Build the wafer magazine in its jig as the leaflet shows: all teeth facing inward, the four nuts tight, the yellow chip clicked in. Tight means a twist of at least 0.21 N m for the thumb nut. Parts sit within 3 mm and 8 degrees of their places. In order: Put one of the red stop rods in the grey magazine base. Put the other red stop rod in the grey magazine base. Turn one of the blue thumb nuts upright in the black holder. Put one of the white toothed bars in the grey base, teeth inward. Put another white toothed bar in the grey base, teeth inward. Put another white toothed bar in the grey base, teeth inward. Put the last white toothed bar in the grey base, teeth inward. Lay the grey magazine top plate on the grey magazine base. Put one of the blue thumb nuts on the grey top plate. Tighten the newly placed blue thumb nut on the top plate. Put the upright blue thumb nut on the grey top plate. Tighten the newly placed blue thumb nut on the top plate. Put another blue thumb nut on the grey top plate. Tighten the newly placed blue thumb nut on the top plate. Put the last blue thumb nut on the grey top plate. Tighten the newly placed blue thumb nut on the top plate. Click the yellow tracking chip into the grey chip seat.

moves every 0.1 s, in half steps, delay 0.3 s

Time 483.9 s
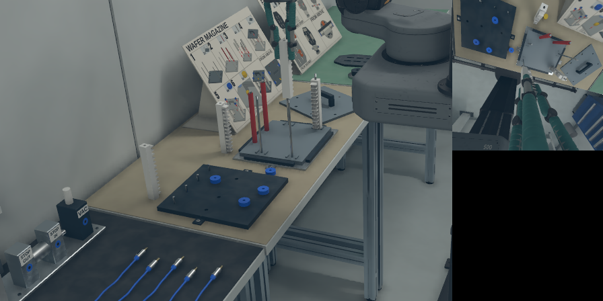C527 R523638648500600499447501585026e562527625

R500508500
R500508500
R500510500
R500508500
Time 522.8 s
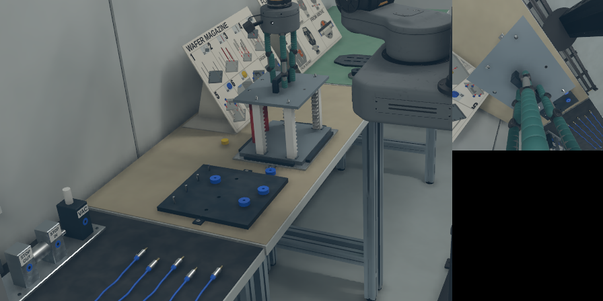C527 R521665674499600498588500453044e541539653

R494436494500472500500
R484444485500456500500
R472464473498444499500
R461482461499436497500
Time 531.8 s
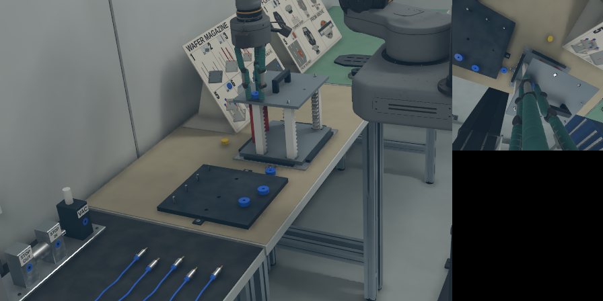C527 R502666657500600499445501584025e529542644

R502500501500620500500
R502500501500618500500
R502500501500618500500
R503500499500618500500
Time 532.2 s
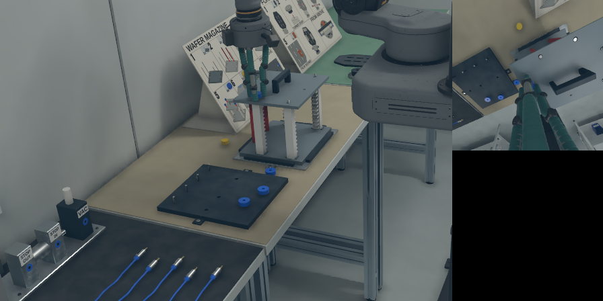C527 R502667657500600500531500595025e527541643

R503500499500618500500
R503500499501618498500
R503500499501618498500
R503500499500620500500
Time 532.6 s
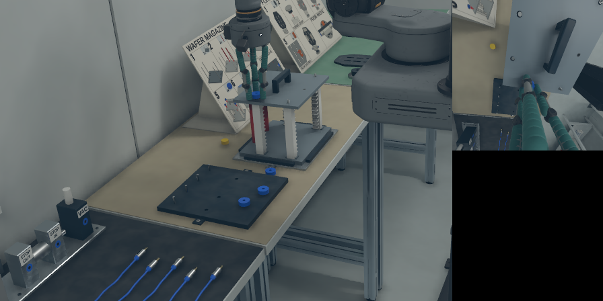C527 R502667657500600500593500536025e526541642

R503500499500620500500e498500499
R503500499500616500500
R503500499500618500500
R503500499501620498500
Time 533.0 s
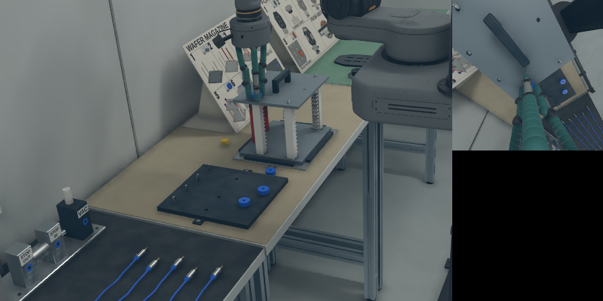C527 R502667658500600500586500449025e524541640

R503500499500610500510
R503500499500568500500
hold
R498500499501504498500
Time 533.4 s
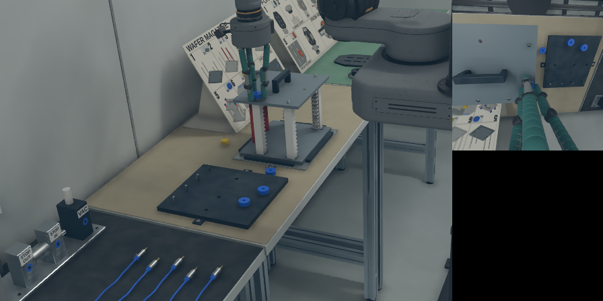C527 R502667658500600500514500401025e524541639

R498502499500492500500
R500500500500450500500
R502500501500406500500
R500500500500386500500
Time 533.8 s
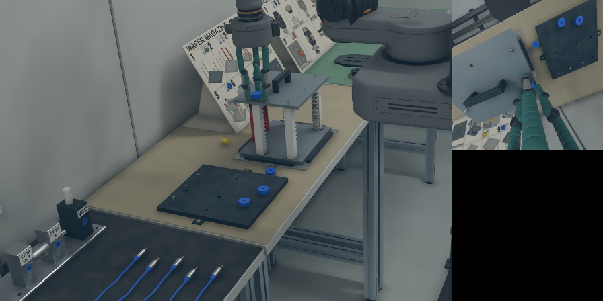C527 R503667657500600500483500401035e523541638

R500500500500382500500
R497500501500382500500
R499500502498382499500
R500500500498382499500
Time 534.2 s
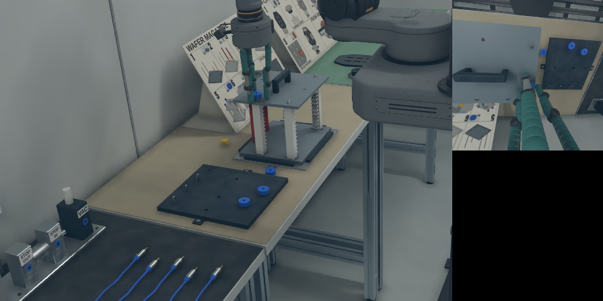C527 R503667657500600500541500409035e524541639

R500500500500384500500
R500500500499382502500
R500500500498382499500
R500500500498384499500
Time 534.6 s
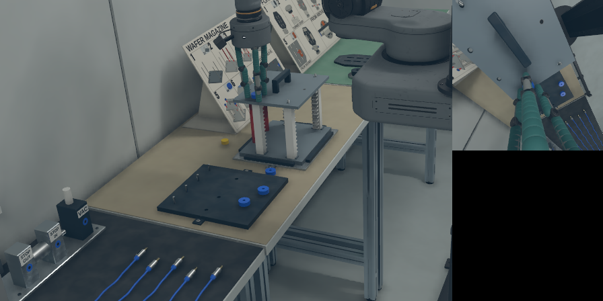C527 R502667657501600500597499475035e525541641

R500500500498382499500
R500500500499380502500
R500500500499382502500
R500500500500382500500
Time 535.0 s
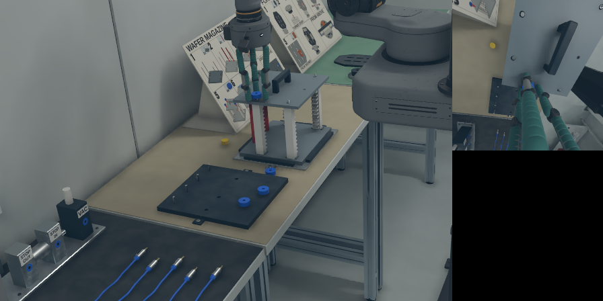C527 R502667657501600500581499559035e526541642

R500500500498380499500
R500500500498382499500
R500500500500382500500
R500500500500384500500
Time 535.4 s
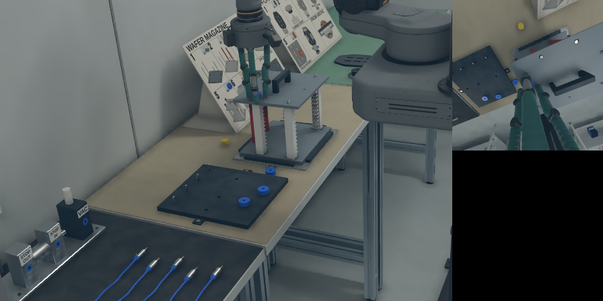C527 R503667657500600500504500600035e528541643

R500500500500382500500
R500500500500382500500
R500500500498384499500
R500500500498382499500
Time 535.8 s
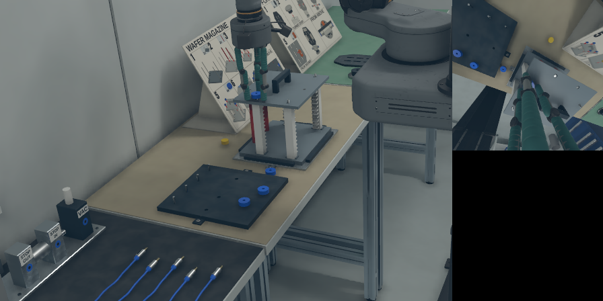C527 R503667657500600500425500566035e529542644

R500500500500390500500
R500500500500432500500
R499500502500476500500
hold
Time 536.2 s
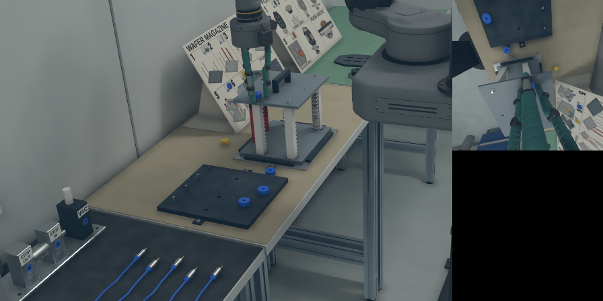C527 R503667657501600500402501483035e531543645

R500500500
R501500498500502500483
hold
hold
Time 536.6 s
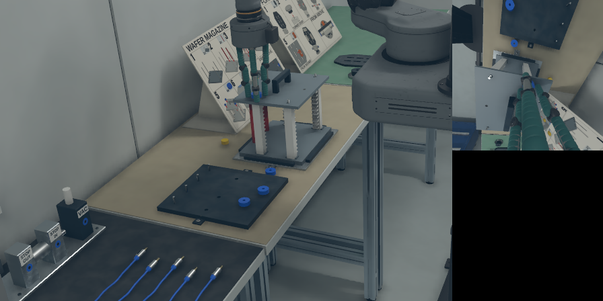C527 R502667658501600500412501453035e531543645

hold
hold
R502500501
hold
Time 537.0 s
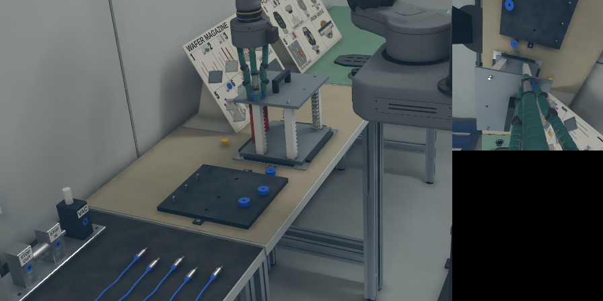C527 R502667657500600500411500454027e531543645

R502500501500500500490
R502500501500508500500
R502500501500550500500
R502500501500594500500
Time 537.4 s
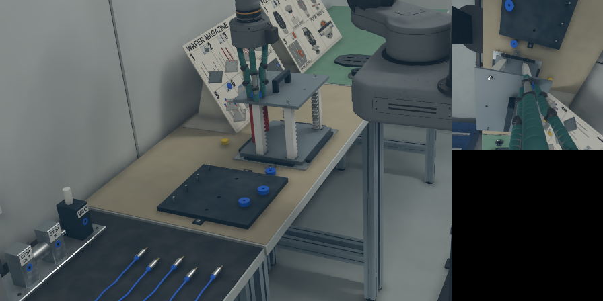C527 R502667657501600500411500454025e531543645

R502500501500616500500
R502500501500620500500
R502500501500620500500
R502500501500618500500
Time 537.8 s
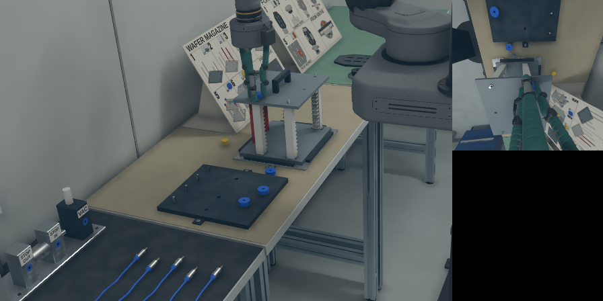C527 R502667657500600500401500487025e531543645

R503500499500616500500
R503500499500616500500
R503500499500620500500
R503500499500618500500
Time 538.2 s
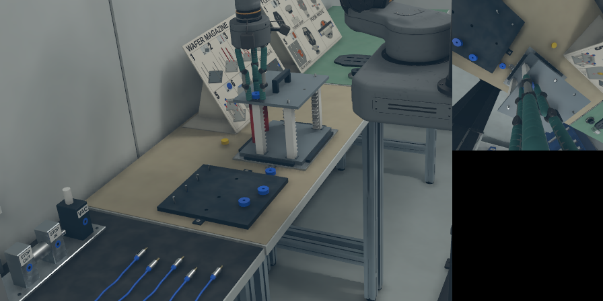C527 R502667657500600500429501570025e529542644

R503500499500618500500
R503500499501618498500
R503500499501618498500
R503500499500620500500
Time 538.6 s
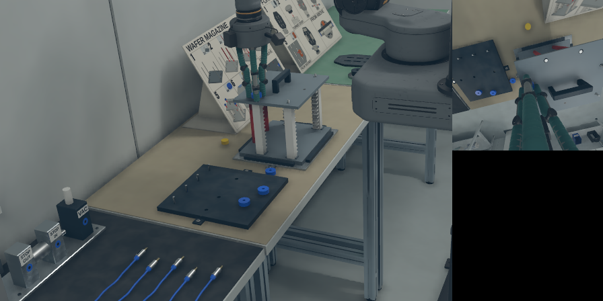C527 R502667658500600499509501600025e527542643

R503500499500618500500e499500497
R501500498500618500500
R501500498500618500500
R501500498501616498500
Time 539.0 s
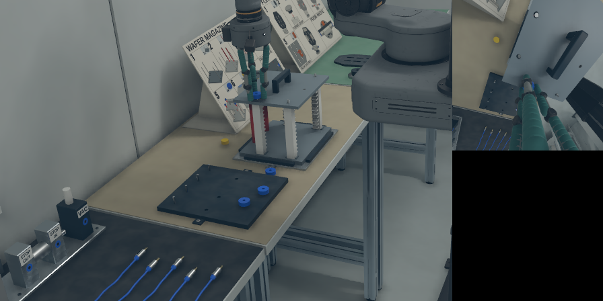C527 R502667658500600500584500555025e526541642

R501500498500620500500
R501500498500618500500
R501500498501616498500
R500500500500618500500
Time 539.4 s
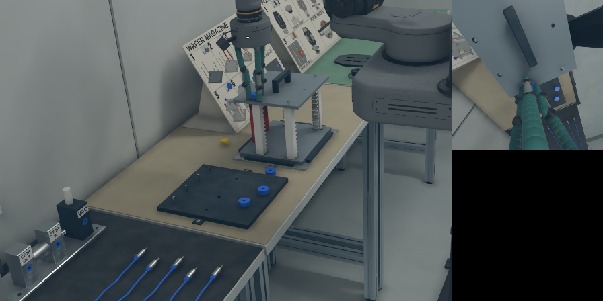C527 R502667658500600500595500470025e525541641

R500500500500620500500
R500500500501610498510
R502500501500570500500
R500500500500524500500
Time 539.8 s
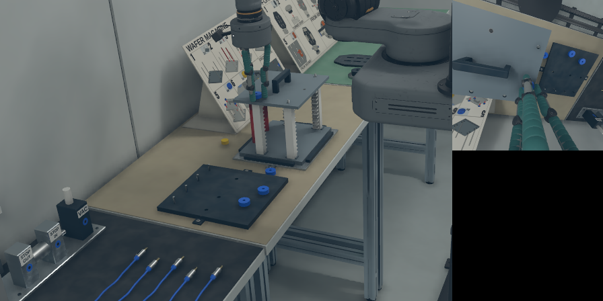C527 R502667657500600500536500407025e524541639

hold
R499500502500490500500
R499500502500450500500
R500500500500406500500
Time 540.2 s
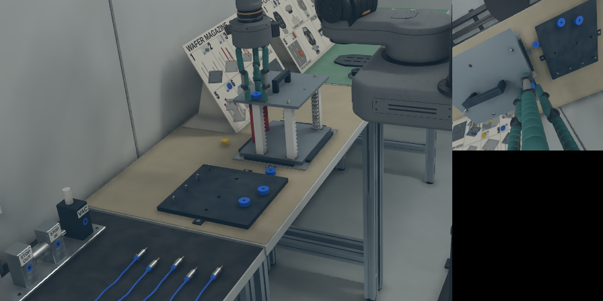C527 R503667657500600499483500401035e523541638

R500500500500386500500
R500500500500382500500
R500500500500382500500
R500500500500382500500
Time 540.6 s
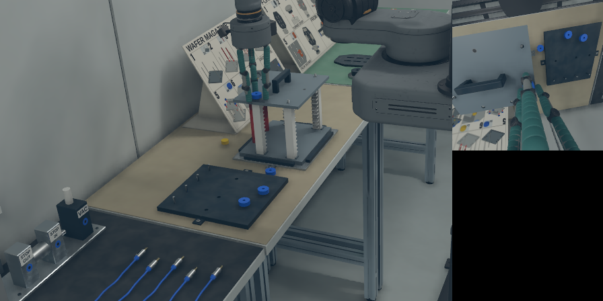C527 R502667657501600500520500402035e523541639

R500500500498382499500
R500500500498382499500
R500500500497384501500
R500500500497384501500
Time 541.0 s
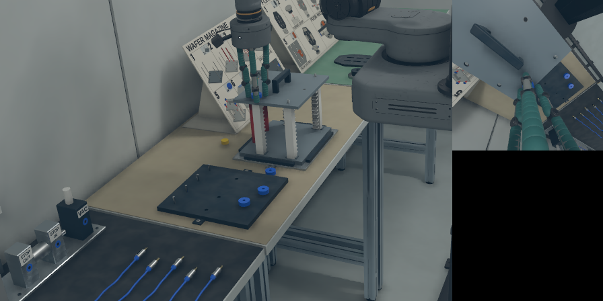C527 R502667657501600501589500454035e524541640

R500500500500382500500
R500500500500380500500
R500500500498382499500
R500500500498384499500
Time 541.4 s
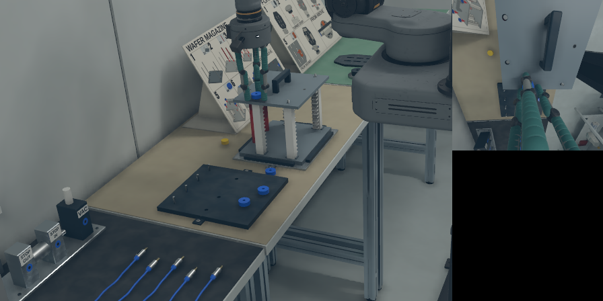C527 R502667657501600500592499540035e525541642

R500500500499382502500
R500500500499382502500
R500500500500382500500
R500500500498382499500
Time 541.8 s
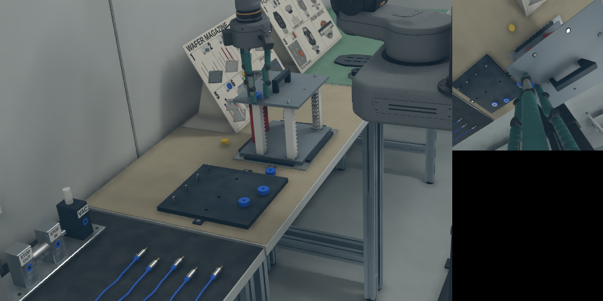C527 R502667657501600500526500597035e527542643

R500500500498382499500
R499500502500382500500
R500500500500382500500
R501500498500380500500
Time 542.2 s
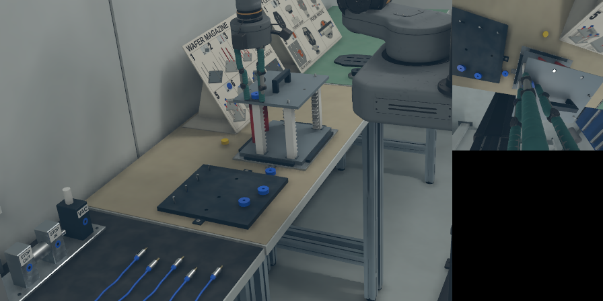C527 R503667657500600500441500581035e529542644

R500500500500382500500
R499500502500390500500
R500500500500432500500
R500500500500476500500
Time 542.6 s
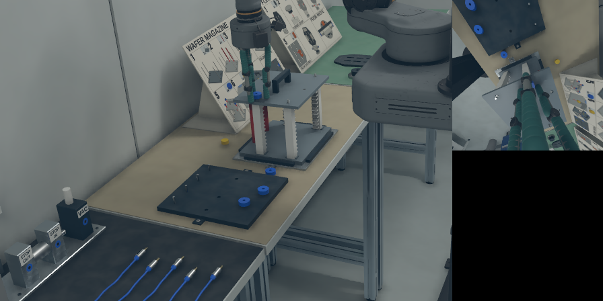C527 R503667657500600500400500505035e530543644

hold
hold
R500500500500502500483
hold
